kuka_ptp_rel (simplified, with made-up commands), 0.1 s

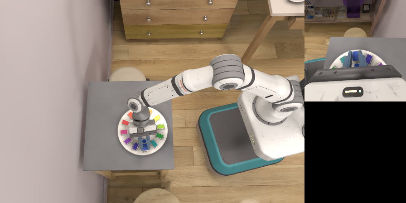R joints 10 44 91 49 61 54, 656 40 849, 6 66 -75, 100 -10 -1, 19. Torso joints 420. Base. Camera 675 260 2072, -7 -32 -95, -97 24 0

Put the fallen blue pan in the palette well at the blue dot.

PTP_REL {A1 0.00, A2 0.16, A3 0.12, A4 0.13, A5 -0.20, A6 -0.26}
GRIP(14.1)
